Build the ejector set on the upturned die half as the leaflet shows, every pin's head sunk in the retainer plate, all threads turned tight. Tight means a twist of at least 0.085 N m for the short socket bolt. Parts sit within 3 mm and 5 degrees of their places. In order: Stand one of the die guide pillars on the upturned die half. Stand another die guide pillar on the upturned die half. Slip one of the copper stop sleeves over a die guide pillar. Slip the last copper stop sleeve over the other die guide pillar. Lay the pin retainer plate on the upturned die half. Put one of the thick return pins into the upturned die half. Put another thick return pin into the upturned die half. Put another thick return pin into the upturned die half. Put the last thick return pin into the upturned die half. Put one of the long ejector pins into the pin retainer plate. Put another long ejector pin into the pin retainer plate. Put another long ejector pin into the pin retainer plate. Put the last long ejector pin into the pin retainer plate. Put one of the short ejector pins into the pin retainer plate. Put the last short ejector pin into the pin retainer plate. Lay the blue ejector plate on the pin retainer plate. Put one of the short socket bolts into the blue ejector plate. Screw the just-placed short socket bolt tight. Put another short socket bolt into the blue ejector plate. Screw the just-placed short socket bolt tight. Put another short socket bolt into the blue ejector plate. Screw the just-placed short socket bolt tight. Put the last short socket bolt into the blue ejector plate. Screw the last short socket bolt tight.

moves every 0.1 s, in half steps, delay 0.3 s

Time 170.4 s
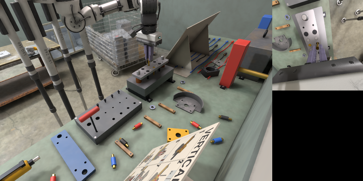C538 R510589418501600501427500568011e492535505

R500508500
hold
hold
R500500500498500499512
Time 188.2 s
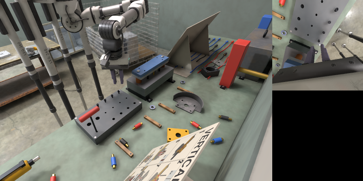C538 R474603389501600501400501505021e501538474

R500500500
hold
R500502500
R500508500
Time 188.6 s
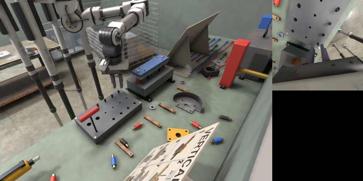C538 R473605389501600501400501505021e501539474

R500514500
R498524499
R497530500
R497528500
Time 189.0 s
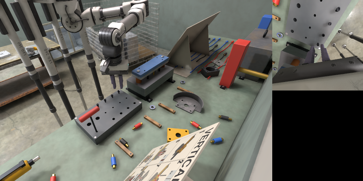C538 R473607389501600501400501505021e502540473

R500518500
hold
hold
hold
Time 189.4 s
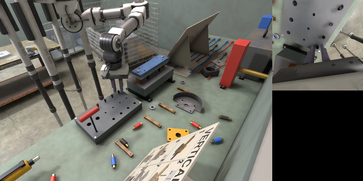C538 R473612389501600501400501505021e502543473

R500500500500498500479
hold
hold
hold
hold
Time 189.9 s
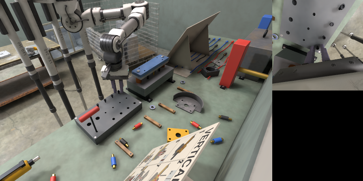C538 R473612389501600501400501504021e502543473

hold
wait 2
R500486500
R502466501
R505436504
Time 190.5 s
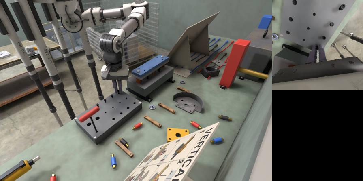C538 R473612389501600501400501504008e502543473

R512414510
R532402522
R550406534
R560426543502492501500
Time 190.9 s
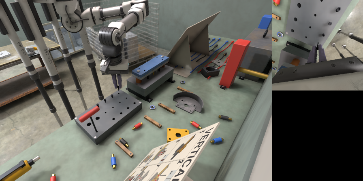C538 R474600389501600501400501504008e501537475

R565448544502480501500
R566468543500470500500e486494554
R566478543500464500500
R568486547500460500500
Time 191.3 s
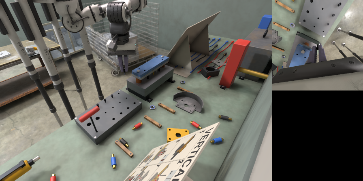C538 R487584398501600501400501495008e498530486

R577488552500460500500
R587492558501462498500
R593492563501462498500
R592494562500462500500
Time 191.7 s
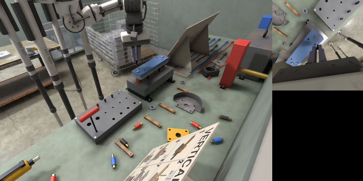C538 R500581407500600501404500472008e495529496

R584496556500464500500
R571500547500470500500
R557504538500478497500
R540514526500488497500
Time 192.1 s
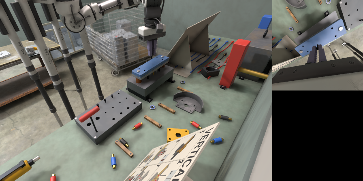C538 R518580419500600501415500447008e491529505

R525520516
R512516508
hold
hold
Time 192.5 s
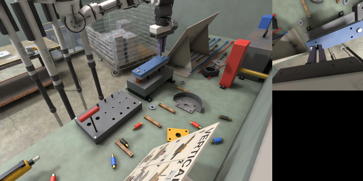C538 R527582425501600501421501439008e490530507

hold
R501504498
R503506497
R504506495
R504506495502500501500
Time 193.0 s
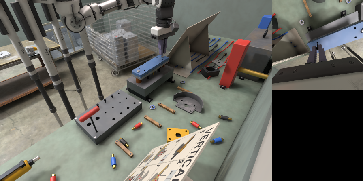C538 R527583426501600501421501439008e490531507

R503506497
R501504498
R500506500
R500510500
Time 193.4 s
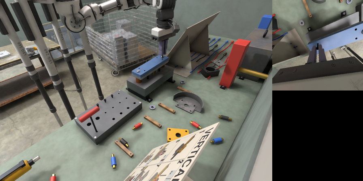C538 R528584425500600502421501439008e491531506

R500514500
R502516501
R500514500
R500512500
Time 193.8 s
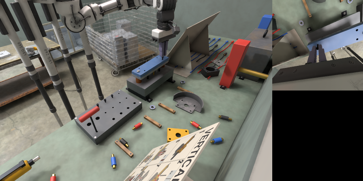C538 R528586425500600502421501439008e491532506

R500510500
R500508500
R500506500
R500506500
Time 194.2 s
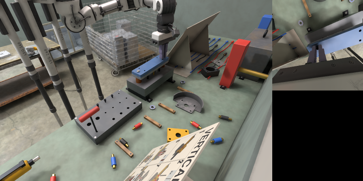C538 R528589425500600502421501439008e491533506

hold
hold
hold
R499502502499510502500
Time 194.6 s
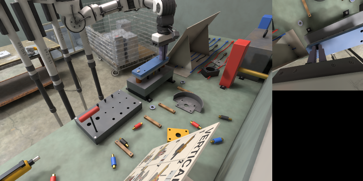C538 R528590425500600502421501439008e491534506

R499502502499526502500
R499502502500560500500
R499502502500594500500
R500502500500614500500
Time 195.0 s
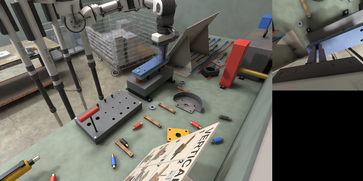C538 R528590425500600501414500449008e491534507

R499502502502620501500
R499502502502620501500
R499502502500618500500
R499502502500618500500
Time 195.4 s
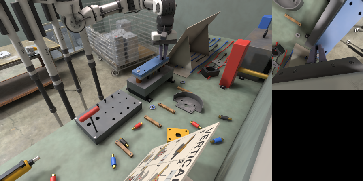C538 R528590425500600501401500514008e492537507

R499502502500618500500
R499502502502618501500
R499502502502618501500
R499502502502620501500
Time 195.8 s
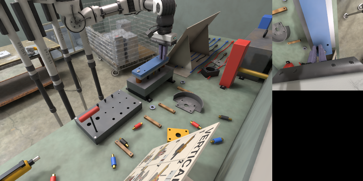C538 R528590425500600501444500583008e492539507

R499502502500620500500
R499502502500618500500
R499502502500608500510
R499502502502562501506
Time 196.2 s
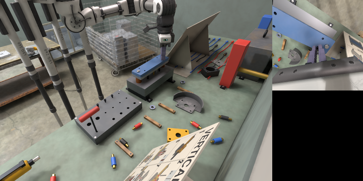C538 R528590425500600501533499594008e492541507

R499502502502506501500e501506498
R499502502502448501500e501506498
R500500500501408498500
R500500500501388498500
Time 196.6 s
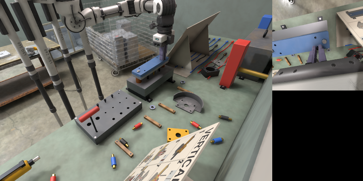C538 R528590425499600501560499580019e493542506

R500500500500386500500
R500500500500386500500
R500500500500386500500
R500500500500386500500
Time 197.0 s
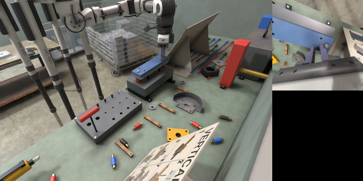C538 R528590425500600501488499599014e492541506

R500500500500386500500
R500500500500384500500e499494502
R500500500500384500500
R500500500501386498500
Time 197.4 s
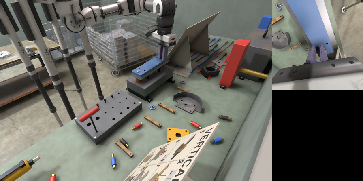C538 R528590425500600502421499561014e492538507

R500500500501386498500
R500500500500386500500
R500500500498386499500
R500500500498386499500e497494503
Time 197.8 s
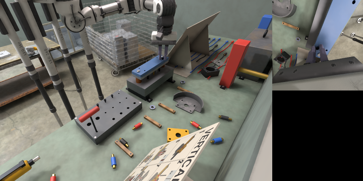C538 R528590425500600502400500495014e492536506

R500498500500386500500
R500500500500386500500
R500500500500386500500
R500500500500386500500
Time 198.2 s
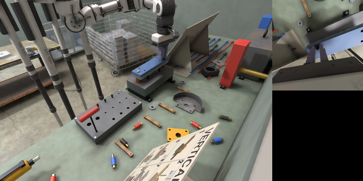C538 R528590425500600501442501418014e491534507

R500500500500386500500
R501500498500386500500
R498500499500384500500
R500500500500384500500e498484496
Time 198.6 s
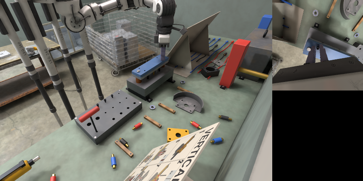C538 R528590425500600501519501402014e491530507

R500500500500394500486
hold
R500500500500496500500
R500500500500554500500
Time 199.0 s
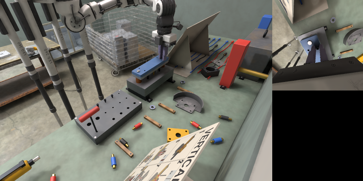C538 R528590425500600501577501436014e490527506

R499500502502592501500
R499500502500610500500
R499500502500614500500
R499500502500616500500
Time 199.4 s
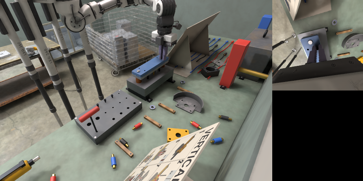C538 R528590425500600501550501414009e490528506

R499500502502616501500
R499500502500614500500
R499500502500614500500
R499500502500614500500
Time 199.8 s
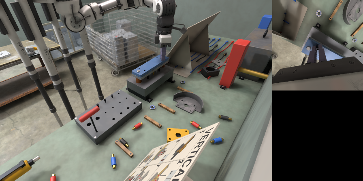C538 R528590425500600501482501402009e491531507

R499500502502614501500e504522498
R499500502502614501500
R499500502502614501500
R499500502500614500500
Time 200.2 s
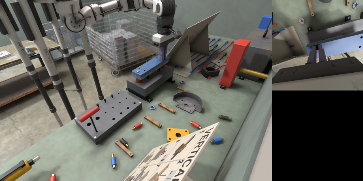C538 R528590425500600501417501444009e491535507

R499500502500614500500
R499500502500614500500
R499500502502616501500
R500500503502616501500
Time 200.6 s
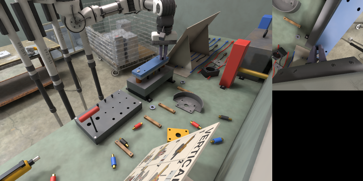C538 R528590425500600501402500521009e492538507

R500500503500614500500
R500500503500614500500
R499500502502614501500
R499498502502614501500
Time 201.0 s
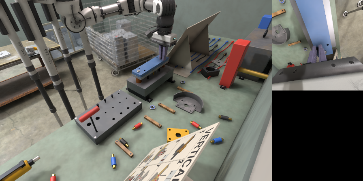C538 R528590425500600501448499585009e492540507

R500498503500614500500
R500498503500614500500
R500498503500606500500
R500498500500570500500
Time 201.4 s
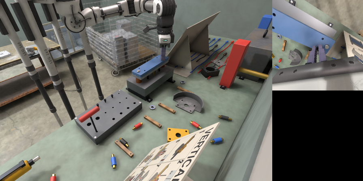C538 R528590425500600501525499597009e492542507

hold
hold
R500498503500500500500
hold
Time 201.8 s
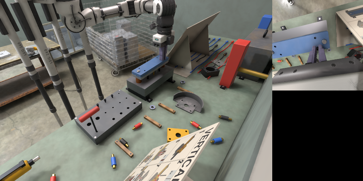C538 R528590425500600501569499572009e492543507

hold
R500498500500490500510
R500498500502474501505
R500498500502440501500
R499498502501408498500e500498500
R499500502501390498500
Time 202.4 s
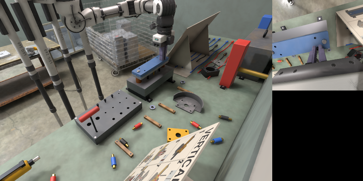C538 R528590425499600501560499580009e493542506

R500502500500386500500
R501500498500386500500
R500500500500386500500
R500500500498386499500
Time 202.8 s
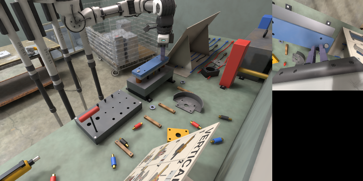C538 R528590425500600502488498599014e492541506

R500500500498386499500
R500500500500386500500
R500500500500386500500e499496502
R500500500500386500500
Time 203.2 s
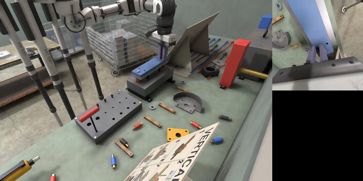C538 R528590425500600501427499568014e492539507

R500500500500386500500
R500500500500384500500
R500500500500384500500
R500500500500386500500
